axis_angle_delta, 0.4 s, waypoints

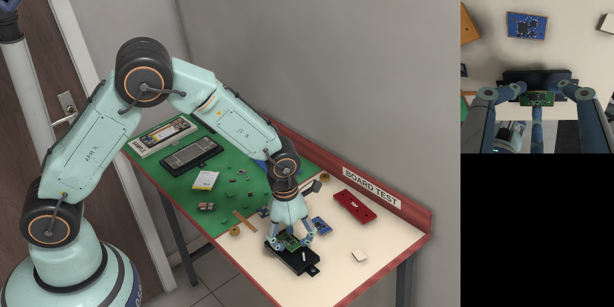R 467 32 49, -1 0 -100, -3 -100 0, 43, tips 0 -28 146, 24 14 145, -28 16 146. Base. Camera 400 -815 959, -3 81 -59, 98 -9 -18

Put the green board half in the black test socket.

position: 0.2 0.2 -0.4; rotation: 0.23 0.52 0.82 1.2; gripper: 2.8; thumb: 0.0 0.2 -0.1; index: -0.3 -0.2 -0.1; middle: 0.6 -0.4 -0.2
base: 0.0 0.0 0.0
